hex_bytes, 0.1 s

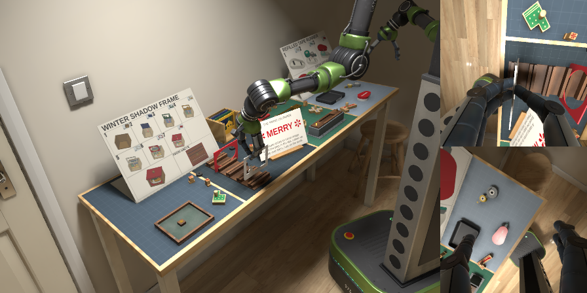R 767 574 1743, -4 99 12, 98 6 -17, 126, tips 0 -75 146, 12 74 147, -12 74 147. L 50 638 1016, 5 100 -5, -70 7 71, 0, tips 0 8 144, 12 -6 146, -12 -6 146. Base. Camera 1590, -5 51 86, 100 9 0

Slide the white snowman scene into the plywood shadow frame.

8008008008008008000008008008008008008008008008007EC879706800800800FFF8008008008008008008008127FA800800800
